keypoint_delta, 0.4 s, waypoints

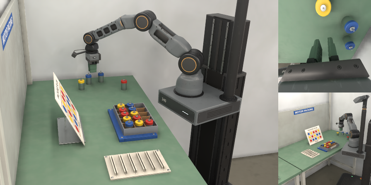R -249 652 1827, 1 100 0, -39 0 92, 18. Base. Camera 770, 1 40 92, 100 -3 0

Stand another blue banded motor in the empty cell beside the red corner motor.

R461513564499500501498499500 B500500499
